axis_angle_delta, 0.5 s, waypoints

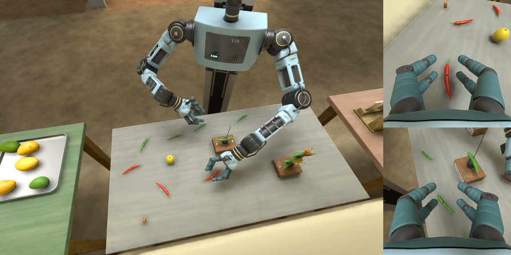R 381 -66 976, -6 76 -64, 100 8 0, 38, tips 19 -27 131, 19 27 131, -19 27 131, -19 -27 131. L 636 44 912, 56 -61 -57, -74 -68 0, 38, tips 19 27 131, 19 -27 131, -19 -27 131, -19 27 131. Base. Camera 889 -1 1719, -51 -11 -86, -21 98 0

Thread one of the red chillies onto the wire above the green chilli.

right position: 0.0 0.0 0.0; gripper: 3.8; thumb: 0.0 0.0 0.0; index: 0.0 0.0 -0.1; middle: 0.0 0.0 0.0; ring: 0.0 0.0 0.0
left position: 0.4 -0.3 -2.4; rotation: 0.41 -0.67 0.62 0.1; gripper: 2.8; thumb: 0.0 -0.5 0.0; index: 0.0 0.5 0.0; middle: 0.0 0.4 0.0; ring: 0.0 -0.5 0.0
base: 0.0 0.0 0.0
